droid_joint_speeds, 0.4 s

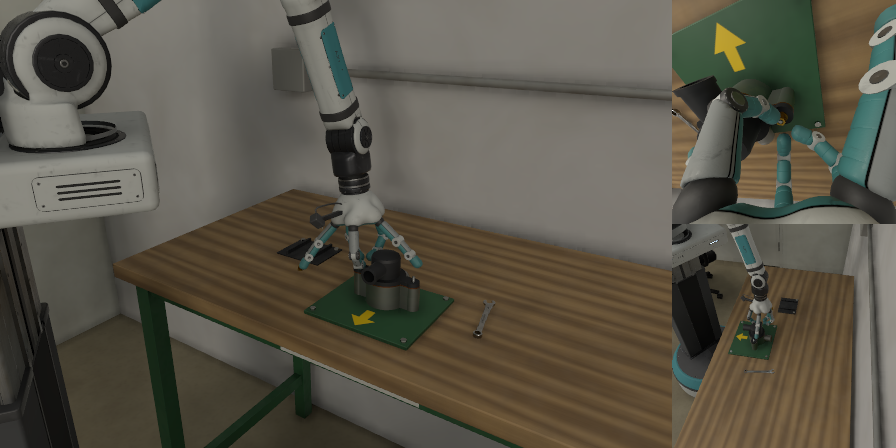R joints -15 49 110 -25 18 -17, 539 96 68, 9 -11 -99, 57 82 -4, 21, tips 0 -21 134, 113 -36 129, 10 14 133, -10 14 132, -111 -36 131. Torso joints 867. Base. Camera 161 -819 546, 31 88 -37, 94 -33 -1

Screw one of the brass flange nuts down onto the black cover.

[0.07, -0.04, 0.12, -0.10, -0.08, 0.03, 0.88, 0.000, 0.000, -0.001, 0.000, 0.000, 0.000, 0.000, 0.000, 0.000, 0.000, 0.000, 0.000, 0.000, -0.001, 0.003, 0.000, -0.002, 0.003, 0.008]
